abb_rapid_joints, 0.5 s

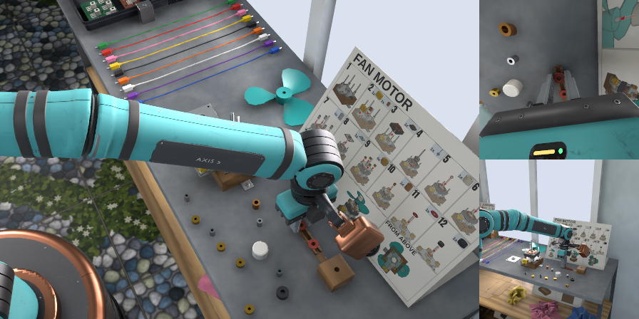R joints 6 15 98 0 67 68, 777 -72 25, 0 0 -100, 96 28 0, 21. Camera 542 -517 926, 13 57 -81, 97 -23 0
MoveAbsJ [5.7,14.6,98.2,-0.1,66.9,68.3], vmax, fine, tool0;
g_MoveTo 20.9;

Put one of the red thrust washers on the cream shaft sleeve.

MoveAbsJ [1.2,9.5,96.0,-0.1,74.3,72.8], vmax, fine, tool0;
g_MoveTo 0.0;
